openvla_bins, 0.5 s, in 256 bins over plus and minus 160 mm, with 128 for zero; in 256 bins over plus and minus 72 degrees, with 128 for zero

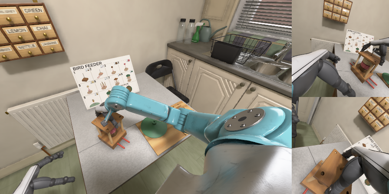R -190 115 584, 0 73 68, -83 -38 41, 96, tips 15 -15 121, 21 108 123, 5 107 124. L -294 253 433, 58 6 81, 71 46 -54, 96, tips 15 12 123, 21 -106 124, 4 -106 125. Base. Head -45 41. Camera 1369, 0 -76 -65

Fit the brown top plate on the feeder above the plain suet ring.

128 132 131 128 128 128 246 128 128 128 128 128 128 128 128 128 128 128 128 128 128 128 255 128 128 128 128 128 128 128 128 128 128 128 128 128 128
